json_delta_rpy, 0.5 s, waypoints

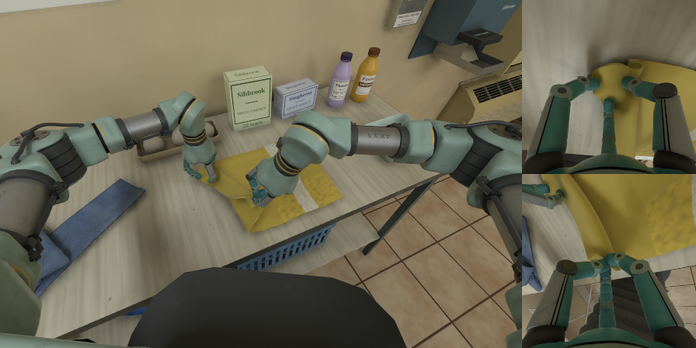R 434 41 964, 8 39 -92, -50 -78 -37, 0, tips 0 -7 140, 9 -4 145, -7 -3 146. L 562 220 879, 1 -1 -100, 95 -30 1, 35, tips 0 29 146, 20 -12 146, -21 -12 147. Base. Head 5 50. Camera 103 7 1452, 64 6 -77, 9 -100 0

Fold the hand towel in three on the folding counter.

{"right": {"position": {"x": 0.6, "y": 0.0, "z": -0.2}, "grip": 0.24, "thumb": {"thumb_x": 0.0, "thumb_y": 13.0, "thumb_z": -8.0}, "index": {"index_x": -37.3, "index_y": -11.7, "index_z": -31.4}, "middle": {"middle_x": 37.6, "middle_y": -14.7, "middle_z": -34.4}}, "left": {"position": {"x": -1.6, "y": 1.3, "z": -5.1}, "rotation": {"roll": 0.3, "pitch": 0.8, "yaw": 0.0}, "grip": 0.18, "thumb": {"thumb_x": 0.0, "thumb_y": 0.6, "thumb_z": 0.9}, "index": {"index_x": -7.1, "index_y": 4.4, "index_z": 0.1}, "middle": {"middle_x": 7.8, "middle_y": 4.9, "middle_z": 0.0}}, "base": {"forward": 0.0, "left": 0.1, "turn_left": 0.0}}
